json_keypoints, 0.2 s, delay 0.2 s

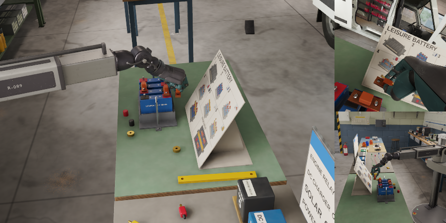R 837 -82 154, 23 21 -95, 86 -50 10, 10, tips 15 34 122, 24 59 122, 6 59 123, -8 29 65, -17 31 56. Base. Camera 160 -1337 949, 38 76 -54, 88 -47 -5
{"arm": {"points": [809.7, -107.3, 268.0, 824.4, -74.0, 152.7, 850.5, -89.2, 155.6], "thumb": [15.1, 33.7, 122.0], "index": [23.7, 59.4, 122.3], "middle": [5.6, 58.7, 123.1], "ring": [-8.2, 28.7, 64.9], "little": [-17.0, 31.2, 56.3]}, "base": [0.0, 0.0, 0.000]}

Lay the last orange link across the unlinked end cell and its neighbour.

{"arm": {"points": [824.2, -12.8, 297.8, 840.3, 20.2, 183.1, 858.5, 12.1, 185.0], "thumb": [17.3, 59.6, 110.0], "index": [21.9, 48.7, 119.3], "middle": [5.1, 45.9, 116.8], "ring": [-8.2, 28.6, 62.8], "little": [-16.7, 31.3, 56.8]}, "base": [0.1, 0.0, 0.000]}
